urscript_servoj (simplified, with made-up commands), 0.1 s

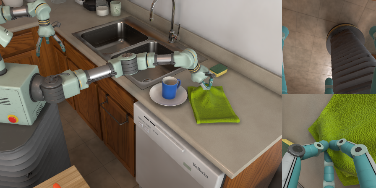R joints 92 48 76 44 92 76 -47, 349 -918 63, 24 -56 -79, -30 73 -61, 3, tips 0 -9 145, 8 3 145, -9 5 145. L joints 112 9 -91 82 -108 117 -56, 489 -14 130, 0 0 -100, 0 -100 0, 142, tips 0 82 147, 71 -41 147, -71 -41 147. Torso joints 285. Camera -857 -703 936, 78 9 -62, 12 -99 1
right: servoj([1.6136, 0.8346, 1.3335, 0.7607, 1.6079, 1.3321, -0.8220])
right: rq_move(249)
right: set_thumb([0.000, -0.009, 0.145])
right: set_index([0.008, 0.003, 0.145])
right: set_middle([-0.009, 0.005, 0.145])
left: servoj([1.9545, 0.1612, -1.5899, 1.4309, -1.8886, 2.0446, -0.9716])
left: rq_move(0)
left: set_thumb([0.000, 0.082, 0.147])
left: set_index([0.071, -0.041, 0.147])
left: set_middle([-0.071, -0.041, 0.147])
set_torso([0.285])

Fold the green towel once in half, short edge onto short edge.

right: servoj([1.6138, 0.8390, 1.3288, 0.7401, 1.6071, 1.3259, -0.8023])
right: rq_move(214)
right: set_thumb([0.000, 0.013, 0.130])
right: set_index([-0.021, -0.012, 0.121])
right: set_middle([0.020, -0.011, 0.121])
